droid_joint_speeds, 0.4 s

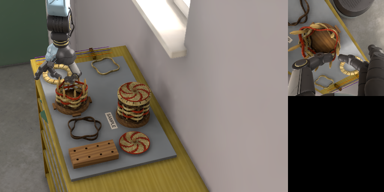R joints -19 64 4 112 -39 6 -72, 561 205 108, -1 0 -100, -67 75 0, 13, tips 0 -21 158, 30 104 172, 0 16 160, -30 103 172. Torso joints 859. Base. Camera 119 -1235 1315, 38 66 -65, 89 -45 7

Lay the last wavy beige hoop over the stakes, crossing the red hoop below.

[0.02, -0.15, 0.02, 0.08, 0.32, 0.05, 0.35, 0.90, 0.000, 0.010, 0.000, 0.000, 0.031, -0.024, 0.000, -0.003, 0.002, 0.000, 0.031, -0.024, 0.000, 0.000, 0.000, 0.000]
